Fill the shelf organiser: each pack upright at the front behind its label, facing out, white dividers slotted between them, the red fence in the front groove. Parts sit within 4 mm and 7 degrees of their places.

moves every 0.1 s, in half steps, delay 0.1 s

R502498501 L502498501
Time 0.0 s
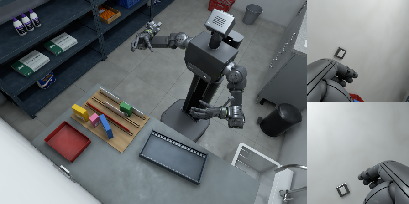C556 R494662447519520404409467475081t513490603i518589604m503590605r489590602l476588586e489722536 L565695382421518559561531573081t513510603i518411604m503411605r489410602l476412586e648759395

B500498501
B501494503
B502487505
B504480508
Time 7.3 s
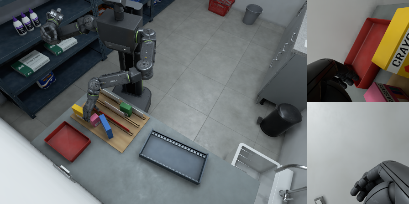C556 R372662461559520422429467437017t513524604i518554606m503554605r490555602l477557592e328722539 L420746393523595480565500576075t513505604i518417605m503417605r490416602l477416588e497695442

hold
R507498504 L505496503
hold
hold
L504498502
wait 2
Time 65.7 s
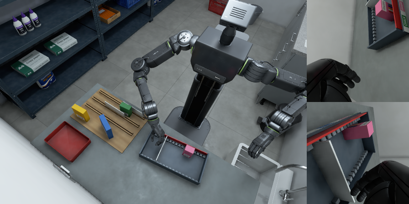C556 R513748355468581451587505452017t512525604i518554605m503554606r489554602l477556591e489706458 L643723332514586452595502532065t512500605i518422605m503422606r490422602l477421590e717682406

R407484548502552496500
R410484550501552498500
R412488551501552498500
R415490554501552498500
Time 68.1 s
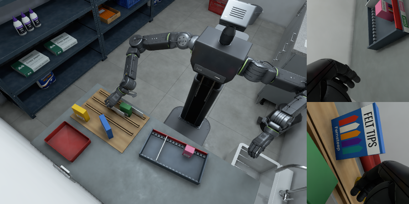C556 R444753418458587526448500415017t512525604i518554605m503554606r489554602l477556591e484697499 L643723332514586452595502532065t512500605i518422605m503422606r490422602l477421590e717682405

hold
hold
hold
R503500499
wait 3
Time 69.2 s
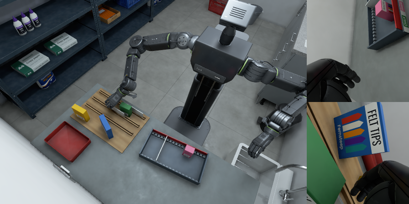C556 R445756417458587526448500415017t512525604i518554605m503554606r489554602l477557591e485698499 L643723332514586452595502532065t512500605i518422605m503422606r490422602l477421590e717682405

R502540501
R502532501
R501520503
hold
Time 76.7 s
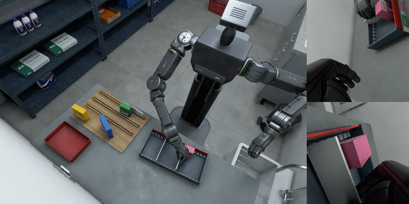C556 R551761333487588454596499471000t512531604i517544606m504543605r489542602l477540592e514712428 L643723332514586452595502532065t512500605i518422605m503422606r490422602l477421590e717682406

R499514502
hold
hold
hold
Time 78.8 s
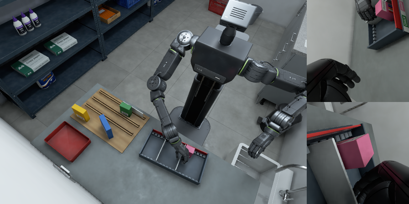C556 R551760333487588454596499471013t512526605i518552605m503552605r489552602l477554591e514712428 L643723332514586452595502532065t512500605i518422605m503422606r490422602l477421590e717682406

R449436550517530493500t500489500i500511500m500512500r500512500l500510500
R436452561524538490500t500484500i500516500m500516500r500516500l500513500e436474543
R429464566524542488500t500486500i500513500m500514500r500513500l500513500
R425472569525544486500l500509500
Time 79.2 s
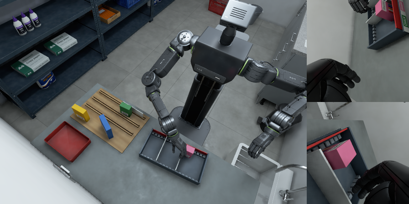C556 R544750339484591463591499458032t512517605i518562605m503562605r489563602l477563592e505709434 L643723332514586452595502532065t512500605i518422605m503422606r490422602l477421590e717682406

R425478569525544484500
R424480571523544483500l500502500
R424484571521544482500
R424486571521542482500
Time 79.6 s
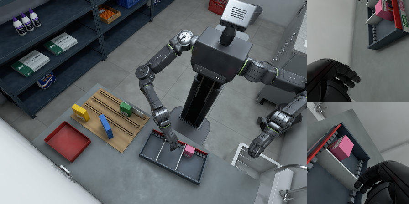C556 R532746351485597479578498437049t512509605i518569605m503570605r489570602l477572592e496706443 L643723332514586452595502532065t512500605i518422605m503422606r490422602l477421590e717682406

R422488570520542479500
R422488570518542478500
R423490572518544475500
R423492572515544476500
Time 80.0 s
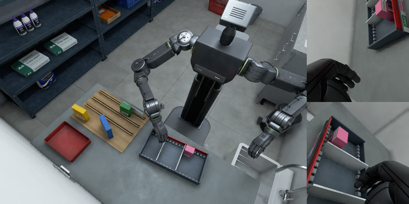C556 R520744362493600493560498420049t512508605i518569605m503570605r489570602l477572592e490705455 L643723332514586452595502532065t512500605i518422605m503422606r490422602l477421590e717682406

R423494572515544476500
R421494571513542475500
R421496571511542474500
R421496571510542473500e481476583
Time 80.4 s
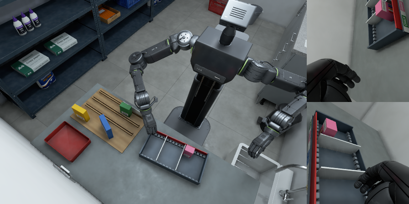C556 R508743374506600501538499408049t512508605i518569605m503570605r489570602l477572592e485703468 L643723332514586452595502532065t512500605i518422605m503422606r490422602l477421590e717682406

R422496574508544472500
R422498574506544472500
R422498574503544472500
R422500574502544471500
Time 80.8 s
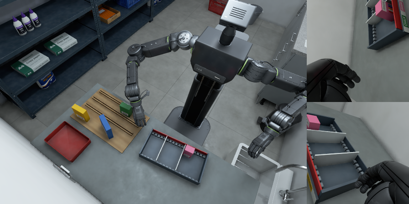C556 R496742386522597502515499401049t512508605i518569605m503570605r489570602l477572592e482699482 L643723332514586452595502532065t512500605i518422605m503422606r490422602l477421590e717682406

R422500574501544473500
R421502576499544472500
R424504575496542473500
R427504574496542473500
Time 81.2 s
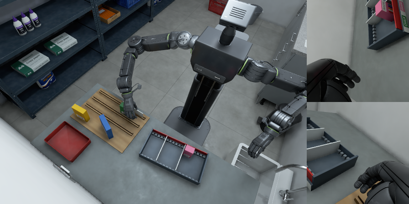C556 R483742397537593495490499401049t512508605i518569605m503570605r489570602l477572592e482694495 L643723332514586452595502532065t512500605i518422605m503422606r490422602l477421590e717682405

R428506571495540475500
R438508562493534478500
R449510552493528483500
R465510536495520488500
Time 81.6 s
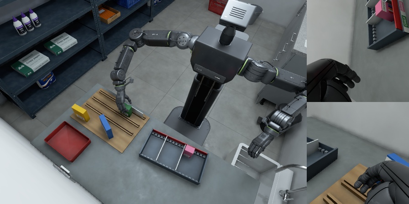C556 R472743409548586483467500405049t512508605i518569605m503570605r489570602l477572592e484689505 L643723332514586452595502532065t512500605i518422605m503422606r490422602l477421590e717682405

R482506522
hold
hold
hold
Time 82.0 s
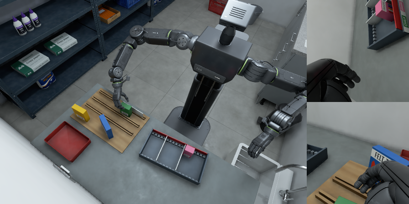C556 R467744413551583477459499409049t512508605i518569605m503570605r489570602l477572592e484687508 L643723332514586452595502532065t512500605i518422605m503422606r490422602l477421590e717682405

hold
hold
R504500502
R504500500
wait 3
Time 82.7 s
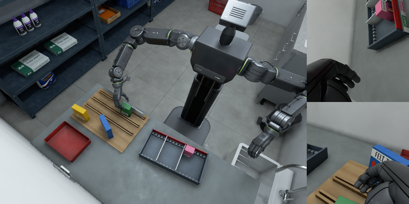C556 R468745413551583477459500409049t512508605i518569605m503570605r489570602l477572592e484687508 L643723332514586452595502532065t512500605i518422605m503422606r490422602l477421590e717682405

hold
R504512502500502500500
R505526503
R505540503501502498500
R503544504
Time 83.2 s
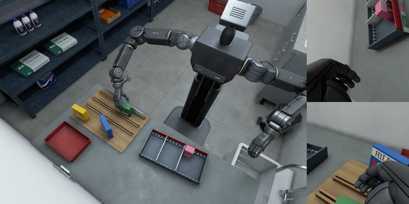C556 R468746413551583477459500409049t512508605i518569605m503570605r489570602l477572592e484687508 L643723332514586452595502532065t512500605i518422605m503422606r490422602l477421590e717682405

R501540503
R501532503
R502520501
hold
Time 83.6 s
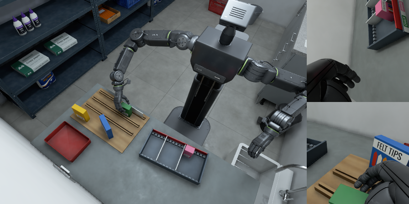C556 R468754413552582477458500409049t512508605i518569605m503570605r489570602l477572592e485692507 L643723332514586452595502532065t512500605i518422605m503422606r490422602l477421590e717682405

hold
Rt500503500i500497500m500497500r500497500l500497500
Rt500505500i500495500m500495500r500495500l500495500
Rm500495500
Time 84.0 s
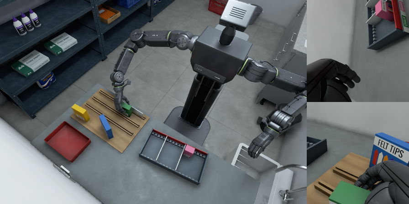C556 R468754413551583477458500409045t512510605i518567605m503568605r489568602l477569592e485692507 L643723332514586452595502532065t512500605i518422605m503422606r490422602l477421590e717682405

R501498503t500505500i500495500m500495500r500495500l500495500
Rt500504500i500495500m500495500r500495500l500495500
Rt500504500m500495500r500495500l500495500
Rt500504500i500496500m500495500r500495500l500495500
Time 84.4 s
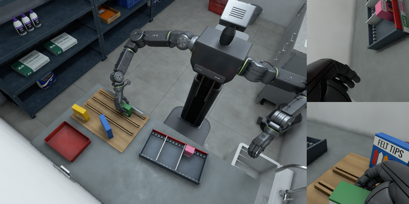C556 R468754413551583477458500409034t512515605i518562605m503562605r489562602l477563592e485692507 L643723332514586452595502532065t512500605i518422605m503422606r490422602l477421590e717682405

Rt500504500i500496500m500495500r500495500l500495500
Rt501500500i500496500m500495500r500495500l500495500
Rt501506499i500499500m500499500r500498500
Rt501514497i500497499m500499499
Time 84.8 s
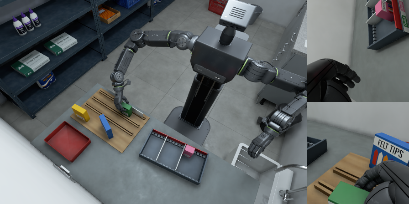C556 R468754413551583477458500409032t513515605i518559605m503558606r489558602l477558592e485692507 L643723332514586452595502532065t512500605i518422605m503422606r490422602l477421590e717682405

Rt501520495i500495498m500499498r501499500
Rt500518496i500493499m500497499
R502496501i500490498m500494498r501497499l500499500
R502490501
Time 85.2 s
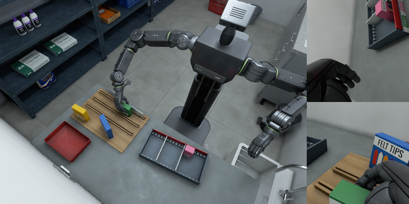C556 R468754413551583477458500409029t514519604i518561605m503560605r490559603l477558592e485692507 L643723332514586452595502532065t512500605i518422605m503422606r490422602l477421590e717682405

R502480501
R503466499t499516496
R512444495
R525424486
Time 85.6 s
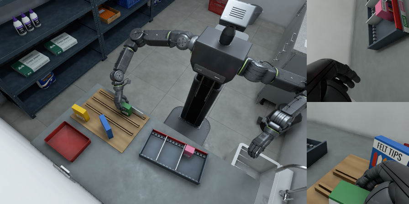C556 R468751413551583477458500409029t514518604i518560605m503559605r490558602l477557592e485691507 L643723332514586452595502532065t512500605i518422605m503422606r490422602l477421590e717682405

R547412471
R569408455500498500500
R589414443
R600424435e490496476
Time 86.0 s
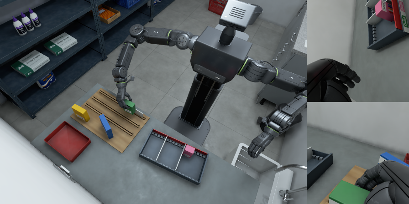C556 R478736406551583477459501409029t513518604i518560605m503559605r490558602l477557592e484685508 L643723332514586452595502532065t512500605i518422605m503422606r490422602l477421590e717682405

R607436430498498499500
R613446429498498499500
R615454428t498517496m501495499l501499500
R616460426498498499500
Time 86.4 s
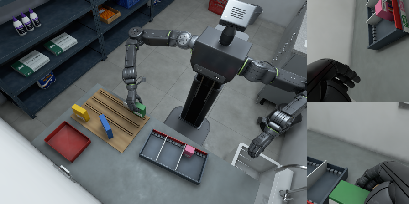C556 R493727396551583478460500408029t513518604i518560605m503559605r490558602l477557592e482686503 L643723332514586452595502532065t512500605i518422605m503422606r490422602l477421590e717682405

R617466424
R618472422500498500500
R618474422
R618478422500498500500
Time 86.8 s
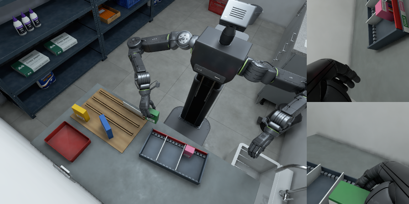C556 R512722383552583478461500408029t513518604i518559605m504559605r490558602l478557592e481695490 L643723332514586452595502532065t512500605i518422605m503422606r490422602l477421590e717682405

R620482423
R620484423498498499500
R620488423
R620490423497498501500
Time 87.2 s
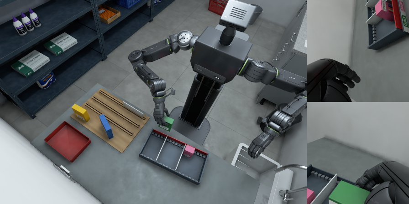C556 R534719368552583479462501408029t512518604i518559605m504559605r490558602l478557592e487705464 L643723332514586452595502532065t512500605i518422605m503422606r490422602l477421590e717682405

R620494423
R619496425497498501500e566516381
R619500425500498500500e572510386
R619504425e578506392
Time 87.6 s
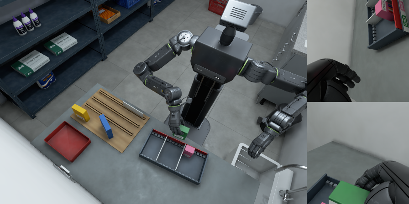C556 R551719357552583479463500407029t512518604i518559605m504559605r490558602l478557592e494708449 L643723332514586452595502532065t512500605i518422605m503422606r490422602l477421590e717682406

R617510424500498500500e586504398
R616516426e581492407
R607524430498498499500e574484420
R594534439e571488436
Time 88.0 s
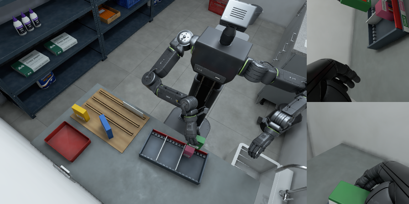C556 R570721344552583480464500407029t512518604i518559605m504559605r490558602l478557592e507709432 L643723332514586452595502532065t512500605i518422605m503422606r490422602l477421590e717682406

R563544459e554502463
R534550479
R512540495
hold
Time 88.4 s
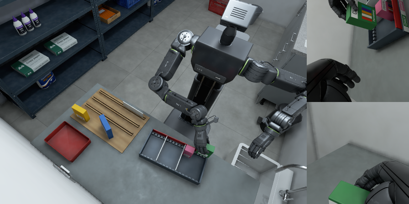C556 R581728337552583480464500407029t512518604i518559605m504559605r490558602l478557592e517708424 L643723332514586452595502532065t512500605i518422605m503422606r490422602l477421590e717682406

hold
hold
hold
Rt500517496i499492498r500498499
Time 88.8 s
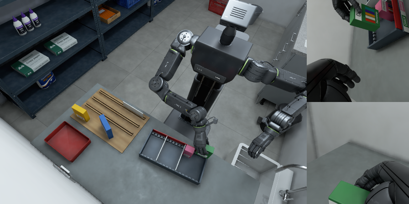C556 R581730337552583480464500407029t512518604i518559605m504559605r490558602l478557592e517709424 L643723332514586452595502532065t512500605i518422605m503422606r490422602l477421590e717682406

hold
hold
R495498504
hold
R495496504
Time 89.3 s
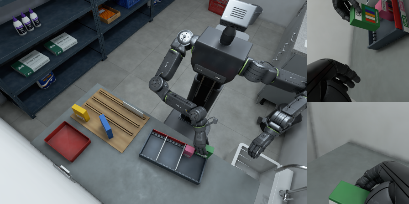C556 R581730337552583480464500407029t513518604i517559605m504559605r490558602l478557592e517709424 L643723332514586452595502532065t512500605i518422605m503422606r490422602l477421590e717682406

hold
hold
hold
R499502502497500501500
R500512500497502501500
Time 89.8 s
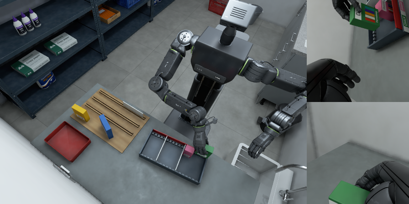C556 R581730337552583480464500407029t513518604i517559605m504559605r490558602l478557592e517709424 L643723332514586452595502532065t512500605i518422605m503422606r490422602l477421590e717682406

R500540500
R499564502498502499500
R499568502
R498558504
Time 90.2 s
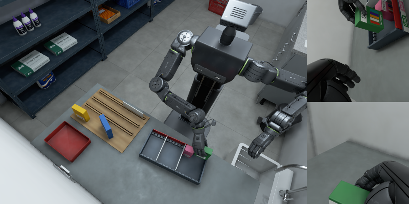C556 R581736336552583479463499407029t513518604i517559605m504559605r490558602l478557592e518712426 L643723332514586452595502532065t512500605i518422605m503422606r490422602l477421590e717682406

R499550502
R501550503r500499500l500499500e508516506
R501550503
R501548503
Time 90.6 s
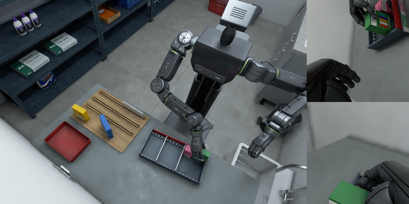C556 R581746336552582478463499407029t513518604i517559605m504559605r490559602l477557592e520716428 L643723332514586452595502532065t512500605i518422605m503422606r490422602l477421590e717682405

R502540505
R502530508
R502524510
R501518507
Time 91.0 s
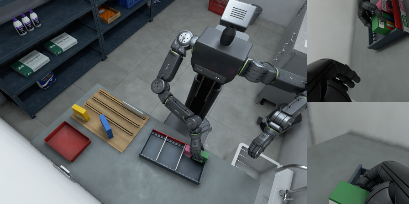C556 R581752337552582478463499407029t512518604i517559605m504559605r489559602l477557592e521719429 L643723332514586452595502532065t512500605i518422605m503422606r490422602l477421590e717682405

R500512504
hold
hold
hold
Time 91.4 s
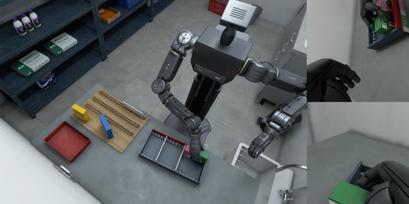C556 R581754337552582478463499407029t513518604i517559605m504559605r489559602l477557592e522720430 L643723332514586452595502532065t512500605i518422605m503422606r490422602l477421590e717682405

Rt500509498i500496499m500498499r500499500
Rt499500500i500499500m500499500r500499500l499500500
Rt500499500i500501500m500501500r500501500l500501500
Rt500499500i500502500m500502500r500502500l500502500
Rt500499500i500503500m500503500r500503500l500503500
Rt500498500i500503500m500503500r500504500l500504500
Rt500493500i500507500m500508500r500508500l500511500
Rt500495500l500510500
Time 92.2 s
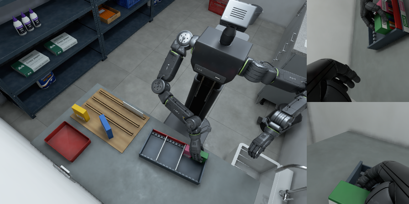C556 R581755337552582478463499407036t513514605i517563605m504563605r489562602l477561592e522720430 L643723332514586452595502532065t512500605i518422605m503422606r490422602l477421590e717682405

hold
Rr500502500
Rr500501500
Rl500501500
R498490504
R498474504
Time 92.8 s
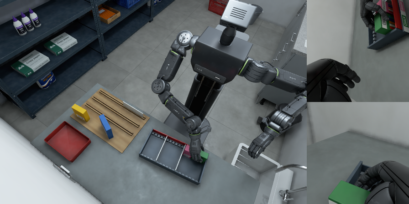C556 R581755337552582478463499407047t513510605i517568605m504569605r489569602l477571592e522720430 L643723332514586452595502532065t512500605i518422605m503422606r490422602l477421590e717682405

R492454507499500502500
R483436516502500505500
R457432534504502509500t500506500i500494500m500494500r500494500l500496500e452468506
R430440556508504515500t500511500i500489500m500489500r500489500l500490500e431466522
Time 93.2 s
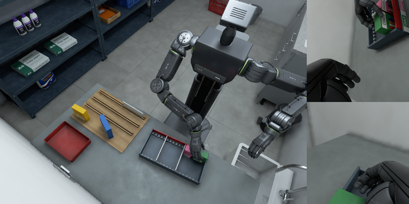C556 R580747338551583478463498407047t513510605i517568605m504569605r489569602l477571592e520718430 L643723332514586452595502532065t512500605i518422605m503422606r490422602l477421590e717682405

R406456575509504521500t500512500i500488500m500488500r500488500l500490500e418466540
R393468586510504524500i500493500r500495500e413468553
R389478590511504526500t500505499i500498500m500499500r500495500l500493500e415466561
R386484591513506527500t500501500i500499500m500498500r500498500l500499500
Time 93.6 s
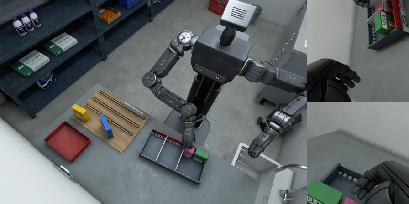C556 R565740349541589481461498408023t513521605i517557605m504557605r489558602l477561592e508713435 L643723332514586452595502532065t512500605i518422605m503422606r490422602l477421590e717682405

R386488591513506527500m500499500r500497500l500496500
R384490590513506527500t500505499i500497499m500497499e424448571
R386494591514504525500t500502500i500498500m500498500e423432572
R384496590515504526500t500504499m500499500e425416573
